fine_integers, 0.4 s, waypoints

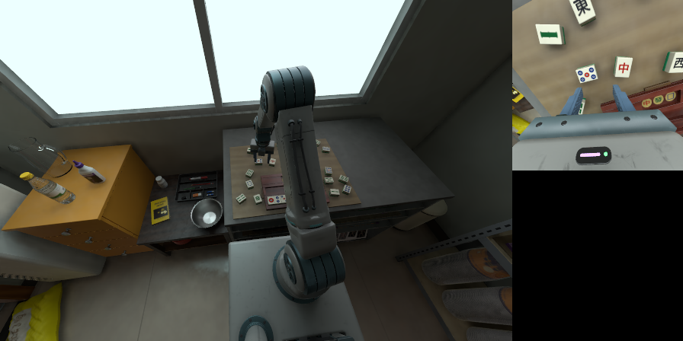R 571 49 68, -1 0 -100, -24 -97 0, 56. Base. Camera -2 142 734, 61 -7 -79, -11 -99 0
57083,4903,6816,31172,-3842,-146,5624,0,0,0

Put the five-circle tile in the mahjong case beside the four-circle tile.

59841,6165,5868,31408,-1237,-85,5624,-5,1,-1
